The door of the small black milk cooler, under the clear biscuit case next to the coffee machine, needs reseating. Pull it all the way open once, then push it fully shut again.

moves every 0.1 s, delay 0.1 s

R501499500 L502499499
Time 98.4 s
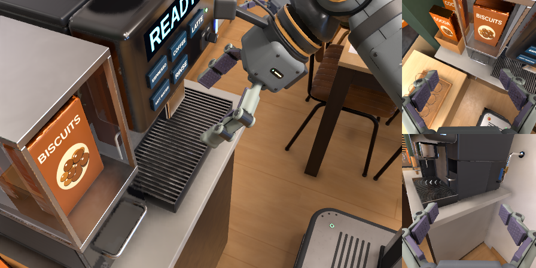C550 R530681516413507452451494587106e646669496 L496597339432573491496508600106e580590286

L501501500
L496506501503497501500
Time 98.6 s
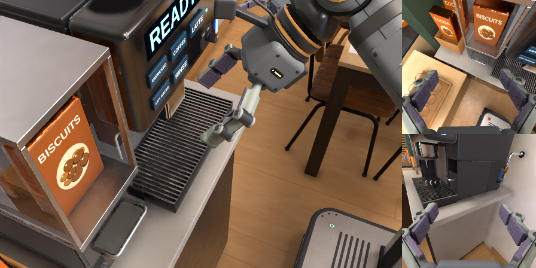C550 R530681516413507452451494587106e646669496 L496597339433573491496508600106e580590286

L488515503507493502500
L477527505512488502500
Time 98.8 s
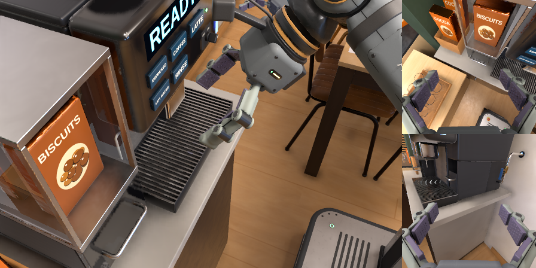C550 R530681516413507452451494587106e646669496 L495598340432573491494506600106e580590286

L469541506516483503500
L464555507521479504500
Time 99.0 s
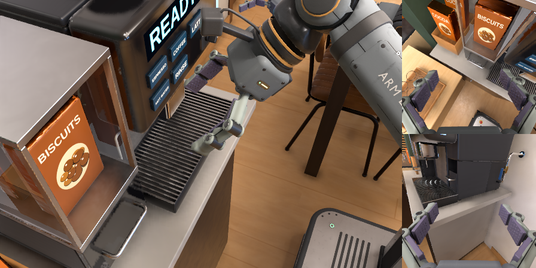C550 R530681516413507452451494587106e646669496 L491604341432573492486499599106e578592287

L463568508525475505500e476540506
L465580507527472505500e483540504
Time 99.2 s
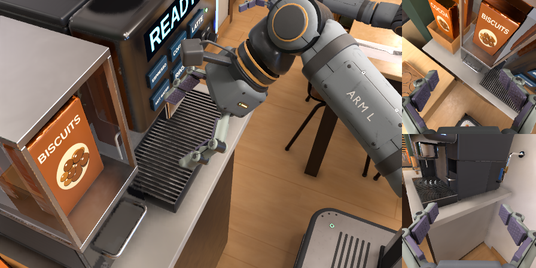C550 R530681516413507452451494587106e646669496 L484613342432572492473486595106e574596288

L472589504528471505500e489537505
L481593501529471504500e494545505
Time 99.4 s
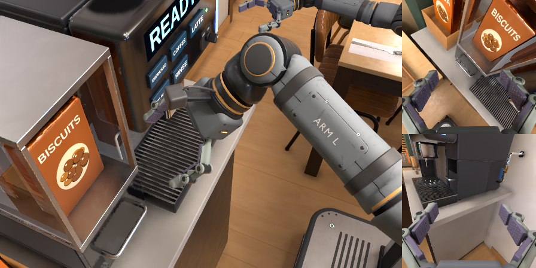C550 R530681516413507452451494587106e646668496 L477628343431572492458470586106e571603289

L491594498528471504500e501547503
L500590495526473503500e507544502
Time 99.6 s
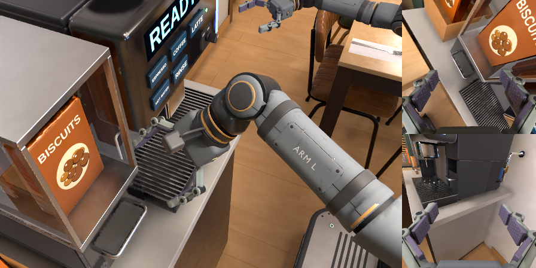C550 R530681516413507452451494587106e646669496 L474641343431572492448459575106e569611289

L508582493523476503500
L512570491519480502500
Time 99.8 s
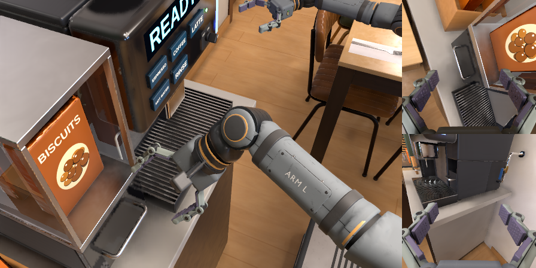C550 R530681516413507452451494587106e646669496 L473657343431571492438446557106e570618290

L513554492515484501500
L512537494510489500500
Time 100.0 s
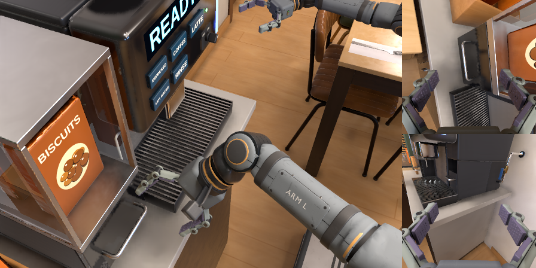C550 R530681516413507452451494587106e646669496 L475673341430571491432438538106e572623289

L508519496
hold
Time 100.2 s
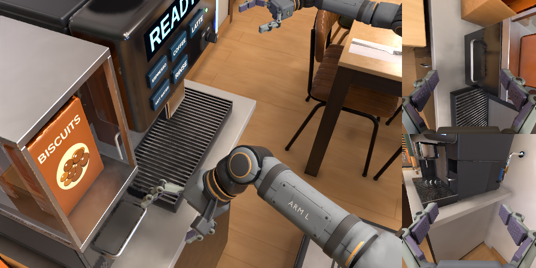C550 R530681516413507452451494587106e646669496 L476678340431572491430436531106e574628290

hold
hold
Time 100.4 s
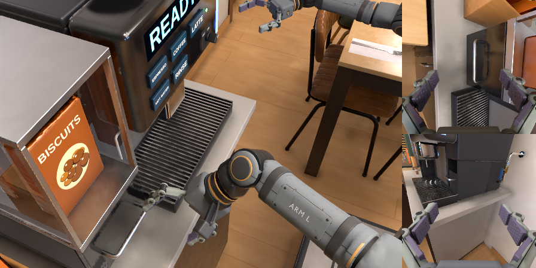C550 R530681516413507452451494587106e646669496 L477680340431572491429436529106e575629290

hold
L501499499501500500460
L497500497502502499460
